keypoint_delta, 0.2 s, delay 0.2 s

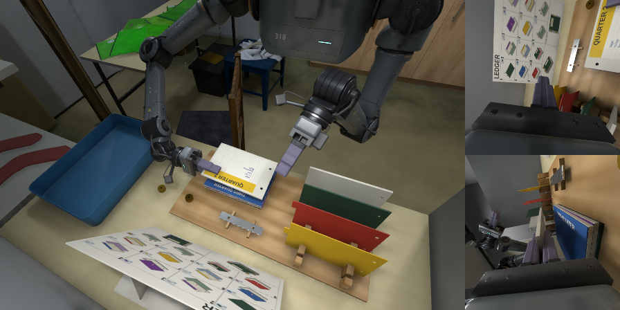R -97 618 444, 90 7 -42, -7 100 3, 10. L 84 445 317, -54 65 -54, 30 74 60, 0. Base. Camera 704, -6 77 64, 100 7 0

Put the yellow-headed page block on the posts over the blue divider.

R499517499500510501501491501 L500500500501503503499497497
